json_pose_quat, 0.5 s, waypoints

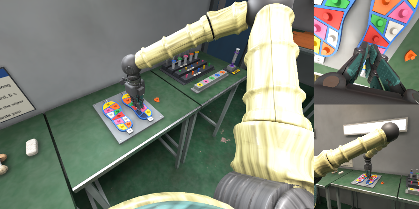R 666 -278 933, 1 -4 -100, 23 -97 4, 7. Base. Camera 119 -45 1482, 61 -39 -69, -54 -84 0
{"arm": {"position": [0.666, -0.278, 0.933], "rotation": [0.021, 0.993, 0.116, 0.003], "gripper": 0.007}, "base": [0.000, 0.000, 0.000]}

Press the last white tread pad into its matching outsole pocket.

{"arm": {"position": [0.656, -0.273, 0.930], "rotation": [0.021, 0.996, 0.092, -0.004], "gripper": 0.000}}
